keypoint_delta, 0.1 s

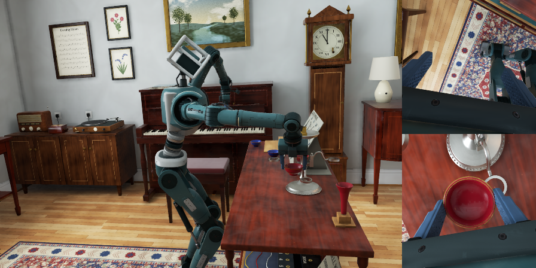R 349 440 1325, 11 94 34, 95 0 -31, 74. L 150 348 2267, 0 100 -1, -1 -1 -100, 110. Base. Camera 592, -1 21 98, 100 6 0

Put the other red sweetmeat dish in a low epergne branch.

R525488494541502506505502465 L500500500 B500500500
